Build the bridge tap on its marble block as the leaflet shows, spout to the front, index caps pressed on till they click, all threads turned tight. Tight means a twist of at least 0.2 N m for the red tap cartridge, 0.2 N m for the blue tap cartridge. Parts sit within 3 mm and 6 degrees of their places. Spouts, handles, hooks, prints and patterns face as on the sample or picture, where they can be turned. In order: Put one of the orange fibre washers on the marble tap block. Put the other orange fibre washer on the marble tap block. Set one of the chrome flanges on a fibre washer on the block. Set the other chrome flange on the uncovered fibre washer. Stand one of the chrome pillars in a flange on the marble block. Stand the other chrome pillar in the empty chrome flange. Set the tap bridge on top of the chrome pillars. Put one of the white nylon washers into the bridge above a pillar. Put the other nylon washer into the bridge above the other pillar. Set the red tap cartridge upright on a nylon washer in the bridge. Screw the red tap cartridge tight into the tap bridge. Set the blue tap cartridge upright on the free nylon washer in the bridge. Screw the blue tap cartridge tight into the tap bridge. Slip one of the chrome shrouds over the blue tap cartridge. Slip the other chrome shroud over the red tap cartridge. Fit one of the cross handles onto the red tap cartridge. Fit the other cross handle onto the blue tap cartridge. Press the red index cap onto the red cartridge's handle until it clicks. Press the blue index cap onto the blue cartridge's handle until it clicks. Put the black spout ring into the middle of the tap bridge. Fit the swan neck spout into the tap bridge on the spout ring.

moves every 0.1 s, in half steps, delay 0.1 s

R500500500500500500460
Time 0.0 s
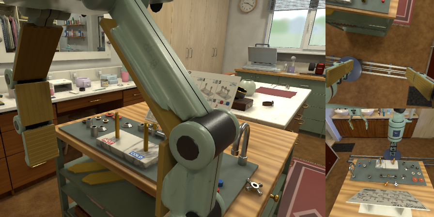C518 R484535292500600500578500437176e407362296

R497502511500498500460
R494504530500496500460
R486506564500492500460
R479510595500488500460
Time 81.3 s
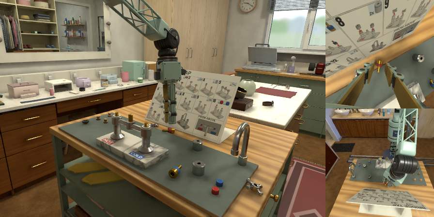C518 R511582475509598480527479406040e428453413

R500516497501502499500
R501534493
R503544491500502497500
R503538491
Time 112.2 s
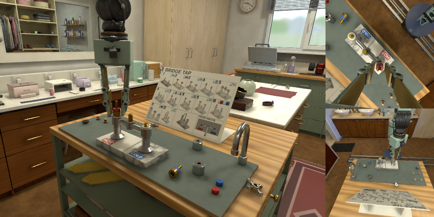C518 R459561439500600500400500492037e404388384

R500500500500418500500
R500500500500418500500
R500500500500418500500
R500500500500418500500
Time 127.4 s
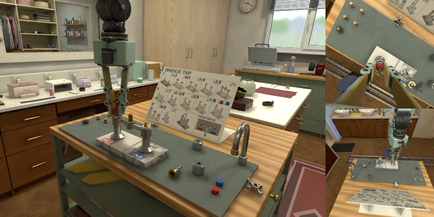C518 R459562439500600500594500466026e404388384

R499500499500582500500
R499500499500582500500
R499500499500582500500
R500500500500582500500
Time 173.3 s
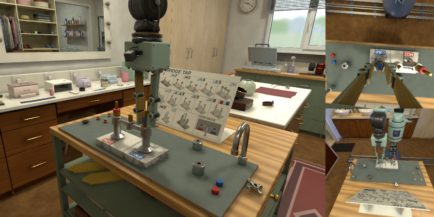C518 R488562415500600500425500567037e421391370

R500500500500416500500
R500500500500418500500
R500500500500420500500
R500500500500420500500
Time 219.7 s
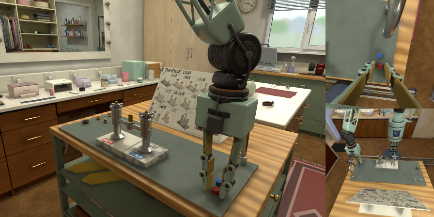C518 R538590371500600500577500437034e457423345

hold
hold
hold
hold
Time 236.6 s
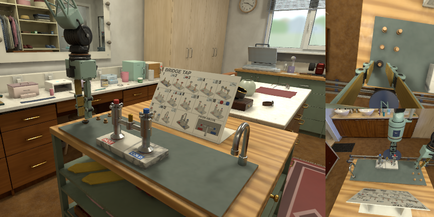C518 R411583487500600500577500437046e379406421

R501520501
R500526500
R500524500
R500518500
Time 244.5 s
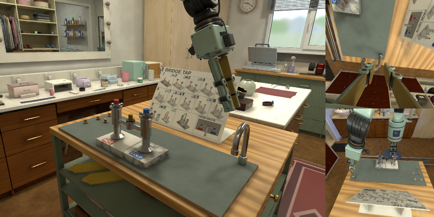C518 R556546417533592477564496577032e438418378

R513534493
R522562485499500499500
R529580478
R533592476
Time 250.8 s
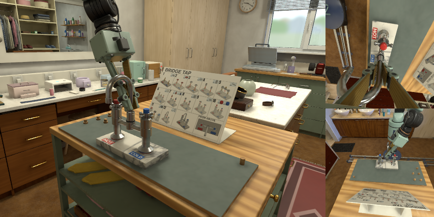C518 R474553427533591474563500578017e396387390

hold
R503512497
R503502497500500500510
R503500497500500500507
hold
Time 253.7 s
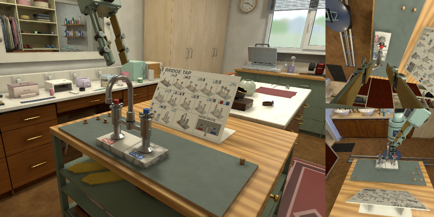C518 R461515437533591474563500578050e377370380

hold
hold
hold
hold
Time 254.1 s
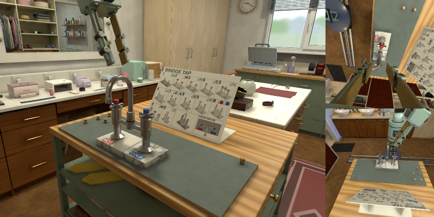C518 R461515437533591474563500578050e377370380

done
